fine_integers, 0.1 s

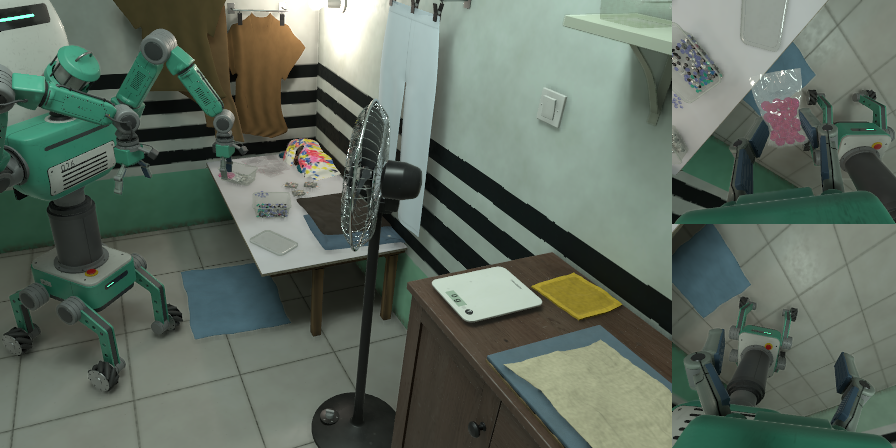R 393 -81 439, 0 0 -100, 0 -100 0, 116. L 422 390 297, 0 0 -100, 21 -98 0, 38. Base. Camera 1577 -1317 1232, -32 81 -49, 92 39 5
39273,-8130,43903,31407,-3,-30,11600,42183,38973,29673,-31230,-3385,52,3794,0,0,0

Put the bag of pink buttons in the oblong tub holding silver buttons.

39274,-8091,43885,31408,-2,-46,11600,40528,43575,27904,-31220,-3109,-49,3785,0,-28,-1
